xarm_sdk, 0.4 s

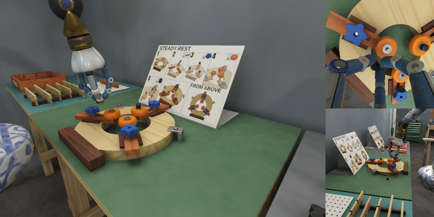R 420 -39 122, 22 4 -97, 50 -86 8, 13, tips 0 -17 146, 10 6 144, -13 8 146. Base. Camera 191 -551 279, 65 67 -35, 71 -70 -1
arm.set_servo_cartesian([420.4, -38.8, 121.9, 175.2, -12.2, 31.0])
arm.set_gripper_position(80)
arm.move_thumb(0.0, -17.1, 145.7)
arm.move_index(9.9, 6.1, 144.2)
arm.move_middle(-12.9, 8.2, 145.6)
base.move(0.0, 0.0, 0.0)

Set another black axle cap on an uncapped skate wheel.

arm.set_servo_cartesian([452.9, -123.5, 112.8, 174.3, -14.4, 14.9])
arm.set_gripper_position(0)
arm.move_thumb(0.0, -15.2, 144.8)
arm.move_index(10.6, 5.9, 144.1)
arm.move_middle(-10.8, 5.0, 144.1)
base.move(0.1, 0.0, 0.0)
